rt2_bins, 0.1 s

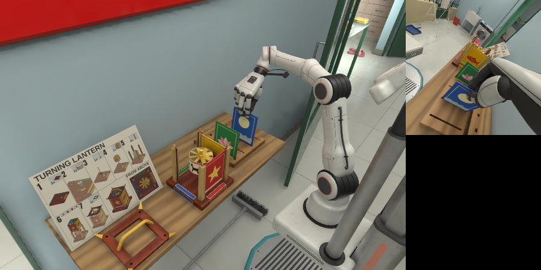R 563 -44 196, -1 11 -99, -10 99 11, 0, tips 22 55 176, 34 75 179, 9 76 177, -14 58 84, -30 58 76. Base. Camera -145 899 948, 58 -54 -61, -66 -75 3

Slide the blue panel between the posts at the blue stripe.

0 129 127 134 128 128 128 255 128 128 128 128 128 128 128 128 128 128 128 126 128 129 127 128 128 128
